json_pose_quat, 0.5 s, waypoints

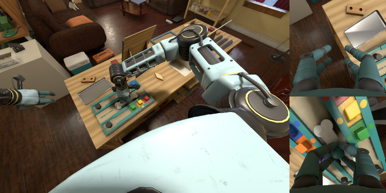R 415 -59 66, 0 1 -100, -92 39 1, 0, tips 19 -8 128, 19 8 129, -19 13 130, -19 -11 129. L 542 301 165, 40 -13 -90, -31 -95 0, 32, tips 19 24 131, 19 -23 131, -19 -24 131, -19 24 131. Base. Camera 112 -29 602, 43 -23 -88, -47 -88 0
{"right": {"position": [0.415, -0.059, 0.066], "rotation": [0.000, -0.552, 0.834, 0.004], "gripper": 0.000, "thumb": [0.019, -0.008, 0.128], "index": [0.019, 0.008, 0.129], "middle": [-0.019, 0.013, 0.130], "ring": [-0.019, -0.011, 0.129]}, "left": {"position": [0.542, 0.301, 0.165], "rotation": [0.035, 0.963, -0.155, 0.216], "gripper": 0.032, "thumb": [0.019, 0.024, 0.131], "index": [0.019, -0.023, 0.131], "middle": [-0.019, -0.024, 0.131], "ring": [-0.019, 0.024, 0.131]}, "base": [0.000, 0.000, 0.000]}

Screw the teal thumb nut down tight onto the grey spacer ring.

{"right": {"position": [0.416, -0.060, 0.068], "rotation": [0.001, -0.550, 0.835, 0.002], "gripper": 0.028, "thumb": [0.018, -0.023, 0.131], "index": [0.019, 0.023, 0.132], "middle": [-0.019, 0.022, 0.131], "ring": [-0.019, -0.022, 0.131]}, "left": {"position": [0.543, 0.302, 0.165], "rotation": [0.034, 0.963, -0.154, 0.216], "thumb": [0.019, 0.025, 0.131], "middle": [-0.019, -0.025, 0.131], "ring": [-0.019, 0.025, 0.131]}}
